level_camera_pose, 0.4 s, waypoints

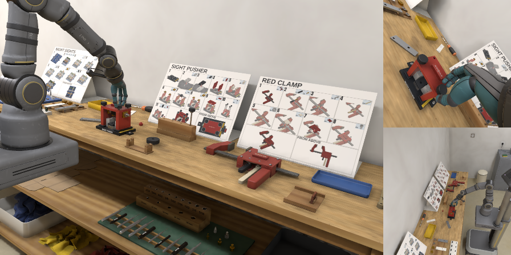R -266 298 1264, 0 100 -1, 29 1 96, 29, tips 12 19 105, 20 61 106, 5 60 105. Base. Camera 422, 2 28 96, 100 -7 0
R433574566500600499529501596029t500500500i500500500m500500500 B500500500

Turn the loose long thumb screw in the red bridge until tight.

R433574566500600500447500585029i500501500m499500500
